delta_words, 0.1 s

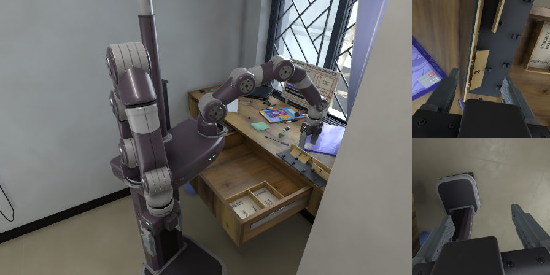R -119 631 457, 0 100 -1, -64 -1 -77, 94. L 504 701 1041, -1 100 0, -88 -1 -47, 70. Base. Camera 1696, 0 54 84, 100 1 0

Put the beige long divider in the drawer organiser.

R left 2 away 1 tipaway 0 L right 7 down 10 near 5 close 40 B500500500
